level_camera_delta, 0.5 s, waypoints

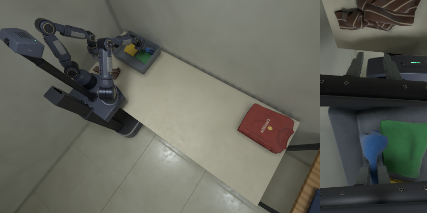R -316 1208 1019, 23 92 33, -52 40 -75, 13. L -755 1116 858, -23 91 -34, 83 0 -56, 40. Base. Camera 1341, -12 94 31, 99 13 0

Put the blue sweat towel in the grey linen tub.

R475541462497500502496 L500500500500499499500 B500500500
